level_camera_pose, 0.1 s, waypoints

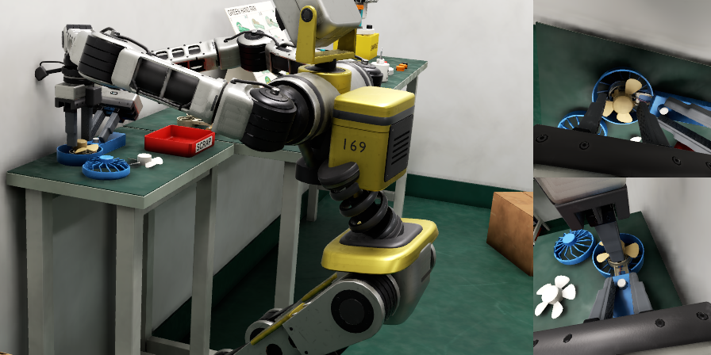R -346 459 1790, -28 60 -75, -94 -1 34, 23. L -371 449 1721, 0 100 0, 33 0 94, 46. Base. Camera 1300, 2 29 96, 100 -6 0
R413615698472560425406499534023 L407612680500600500533500594046 B500500500

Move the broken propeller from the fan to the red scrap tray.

R414622698475564428406500533023 L407613681500600500534500594046
